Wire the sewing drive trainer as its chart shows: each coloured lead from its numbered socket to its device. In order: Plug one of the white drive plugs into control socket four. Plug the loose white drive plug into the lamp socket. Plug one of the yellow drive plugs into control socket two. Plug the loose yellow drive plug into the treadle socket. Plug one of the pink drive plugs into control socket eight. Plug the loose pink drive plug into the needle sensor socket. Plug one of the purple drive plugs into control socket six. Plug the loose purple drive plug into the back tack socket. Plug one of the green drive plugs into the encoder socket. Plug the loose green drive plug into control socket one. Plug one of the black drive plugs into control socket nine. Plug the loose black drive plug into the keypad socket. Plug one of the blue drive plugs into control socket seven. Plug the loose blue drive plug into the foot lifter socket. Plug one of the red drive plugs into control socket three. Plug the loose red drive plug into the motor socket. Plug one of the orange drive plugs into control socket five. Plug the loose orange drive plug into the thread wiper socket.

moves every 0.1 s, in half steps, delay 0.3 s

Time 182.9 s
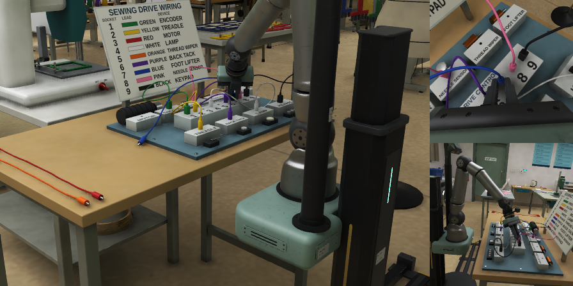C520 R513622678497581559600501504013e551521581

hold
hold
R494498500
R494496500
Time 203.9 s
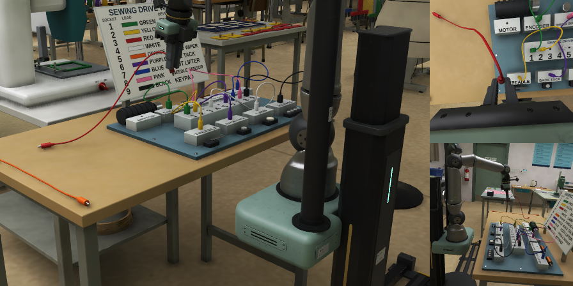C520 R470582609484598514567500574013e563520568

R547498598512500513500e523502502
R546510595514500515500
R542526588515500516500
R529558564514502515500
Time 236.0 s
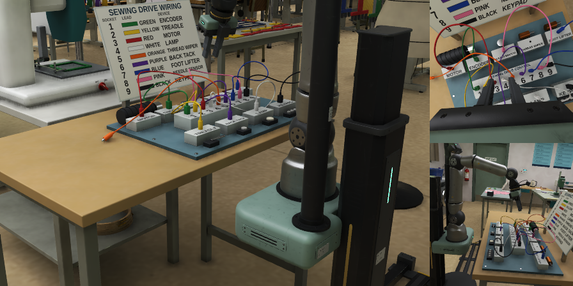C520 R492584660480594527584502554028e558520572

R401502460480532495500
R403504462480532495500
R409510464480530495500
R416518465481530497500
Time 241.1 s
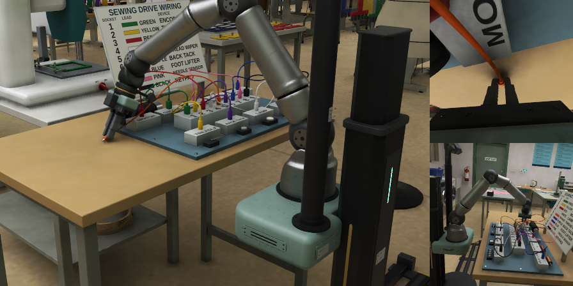C520 R419637617463589472561500420013e512539601

R517436517505496494500
R524424524507496490500
R531412531512494487500
R533410535513492485500
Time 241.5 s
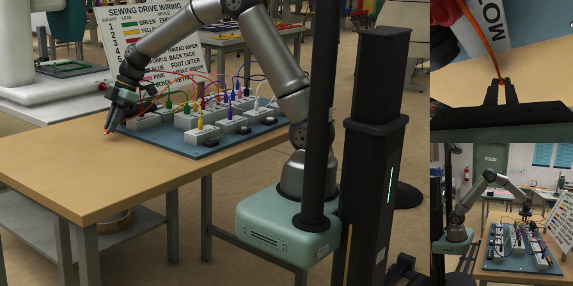C520 R421630618465589473561500421013e514537599

R538410539513492485500
R539412540512492484500
R542416543515492484500
R547420550516492482500
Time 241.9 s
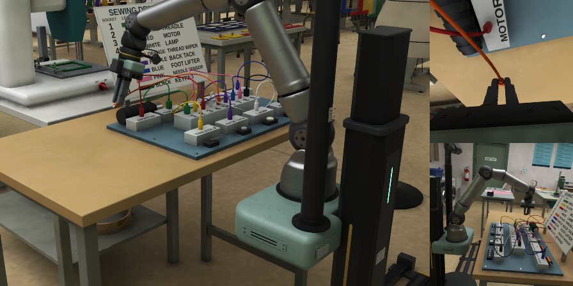C520 R428611626475595480565501424013e519533595

R553430558516492482500
R559444566515492484500
R566458573516492485500
R571470577517490483500
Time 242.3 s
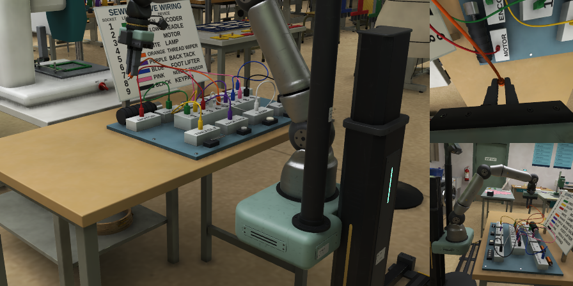C520 R438592636488599489570501428013e521532594

R572482578516492485500
R573492581515492486500
R574498579515492486500
R574498579516492485500
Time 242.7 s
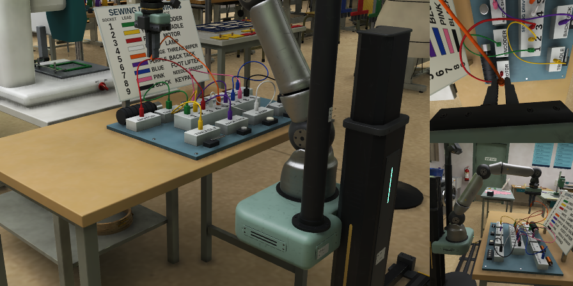C520 R453583653500600501575501434013e523531596

R573496581518492486500
R573496584516492488500
R574496582516494488500
R573496581518494489500
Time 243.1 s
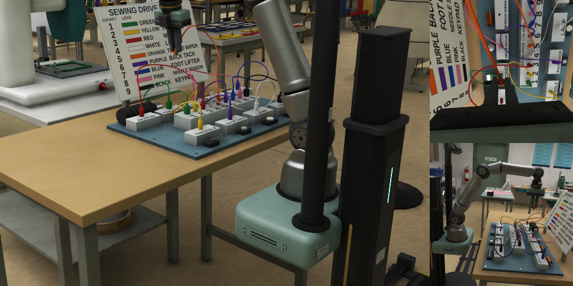C520 R470583671510599513579500438013e526531598

R573498581518492489500
R571504580519492488500
R564530573520490486500
R553554561522490485500
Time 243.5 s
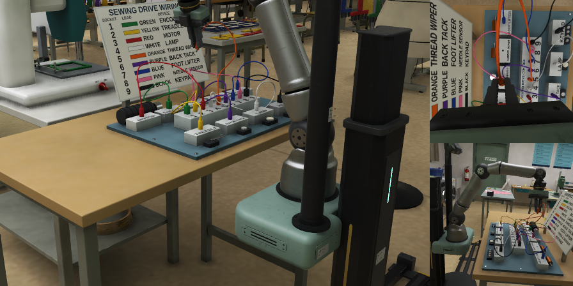C520 R486582689518595526582501443013e529531601

R532578539522490487500
R512594519521490489500
R503600505519492490500
R499596501515494492500
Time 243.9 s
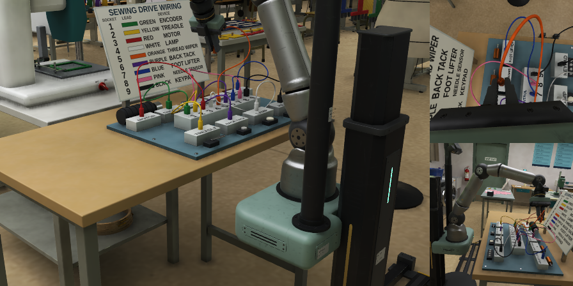C520 R499590704525587542586500449013e531531602

R500582500
R500568500501500499500e485512516
R499548499
R499528499
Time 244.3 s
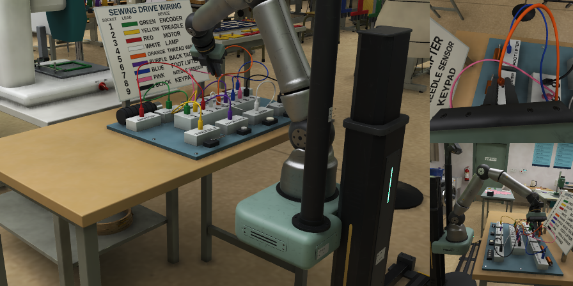C520 R500611706528579554589500454013e528532601

R501514499
R500504500
hold
hold
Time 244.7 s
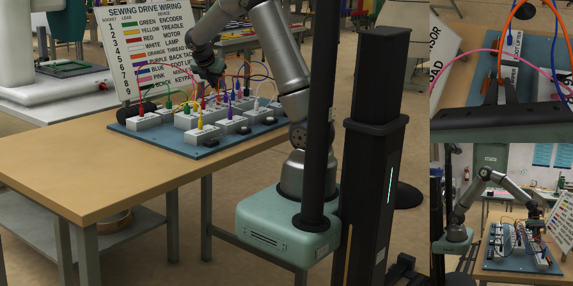C520 R500621706529579554589500454013e525534604

hold
R500508500500498500500
R500518500
R501520501
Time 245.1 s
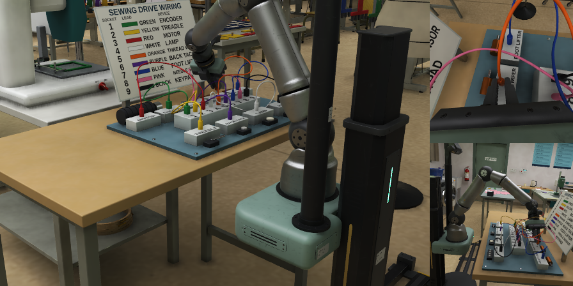C520 R500621706528579554589500454013e524534604

R500518500
R500518500
R500524500
R500526500
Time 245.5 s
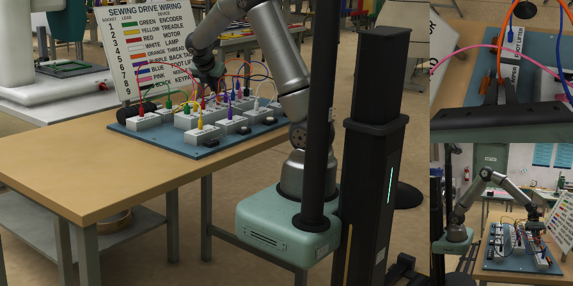C520 R500624706528579554589500454013e524535605

R501528501
hold
hold
R501510501
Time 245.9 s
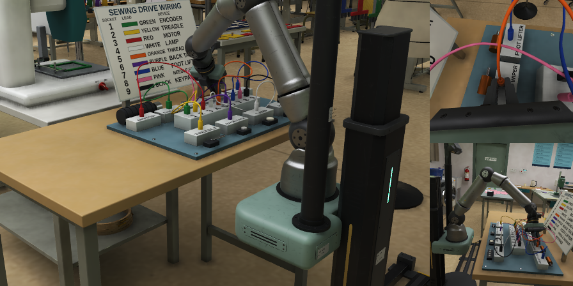C520 R500626706528578555589500454013e522535605

R501500501
R501498501
R501496501500500500512
hold
hold
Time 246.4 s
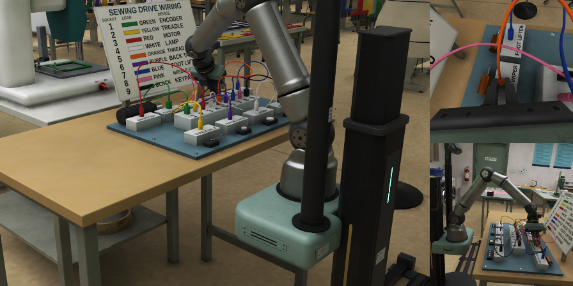C520 R500626706528579555589500454013e523535605

hold
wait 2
R500498500
hold
R499500499
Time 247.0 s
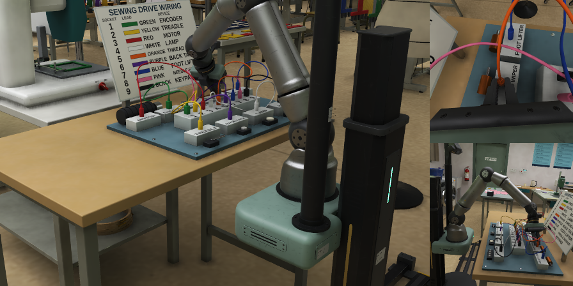C520 R500626706528579554589500455023e523535605

R500486500
R500466500
R499448499497494500500
R497434500496488502500
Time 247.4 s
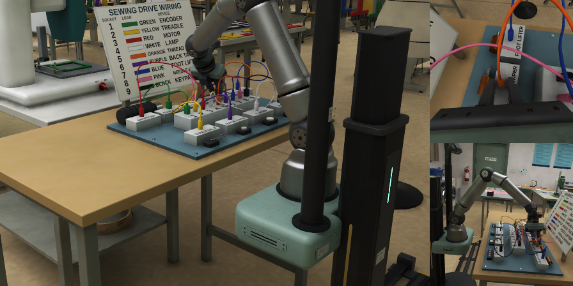C520 R500625706528579555589500454025e523535605

R497424500492480503500
R496420499486470504526
R496418499486466504500
R496418496487466502500
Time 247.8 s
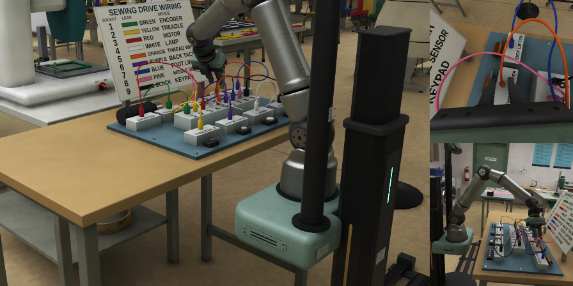C520 R500614706525580555591500459025e528532602

R498424487487466502500
R502432480486466501500
R507440468486466501500
R512448457486466501500
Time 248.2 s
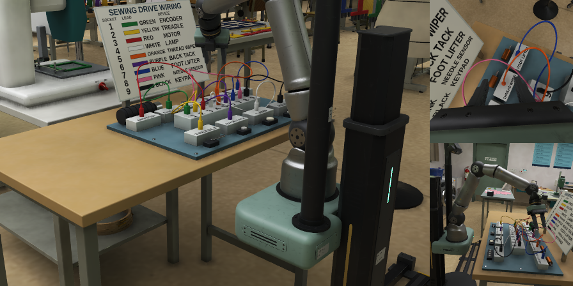C520 R499596705510586550598499482051e538528599

R518454444486466498500
R520464435486466495500
R521470428487468496500
R526472426486468498500
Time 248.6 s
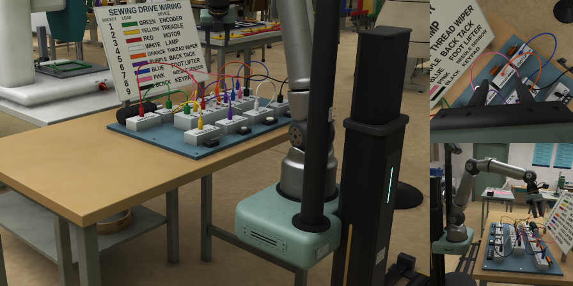C520 R500582698497591542600499508051e545525594

R525476433487472496500
R520482445490476496500
R513486461491482498500
R510490477493490499500
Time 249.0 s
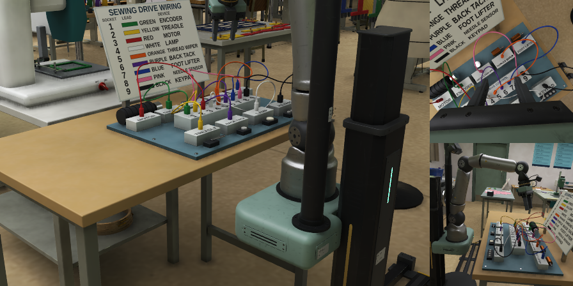C520 R505575683490595531594499533051e552522584

R505496488
hold
hold
hold
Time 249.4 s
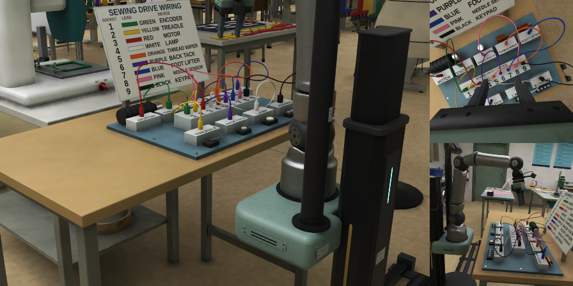C520 R509571674488596524589500546051e555521578

hold
hold
hold
hold
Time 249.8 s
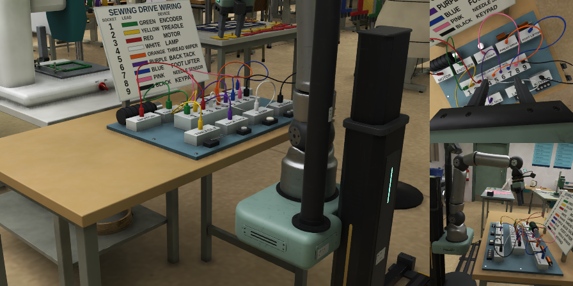C520 R509571673488597523589500546051e555521578

hold
hold
hold
hold
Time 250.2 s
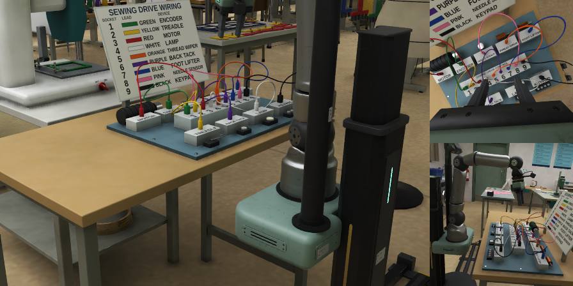C520 R509571673488597523589500546051e555521578

done
